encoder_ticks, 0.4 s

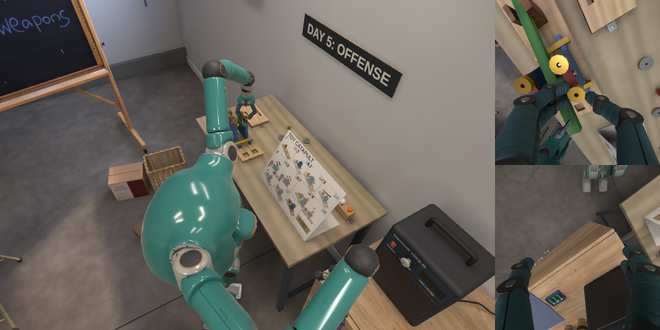R joints 110 73 -66 98 111 -105 -36, 453 -239 339, 0 0 -100, 0 100 0, 126, tips 0 -75 146, 12 74 147, -12 74 147. L joints 40 143 -95 95 -32 53 -58, 71 699 180, -4 0 -100, 100 6 -4, 21, tips 0 20 145, 12 -19 147, -12 -19 146. Torso joints 463. Base. Camera 242 -544 1204, -9 66 -75, 99 12 -1
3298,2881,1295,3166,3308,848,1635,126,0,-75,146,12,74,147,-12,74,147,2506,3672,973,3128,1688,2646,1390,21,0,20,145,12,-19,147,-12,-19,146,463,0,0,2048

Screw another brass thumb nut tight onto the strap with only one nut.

3299,2881,1295,3166,3308,848,1635,126,0,-75,146,12,74,147,-12,74,147,2637,3692,933,3151,1562,2663,929,3,0,12,142,12,-12,144,-12,-14,145,463,0,0,2048
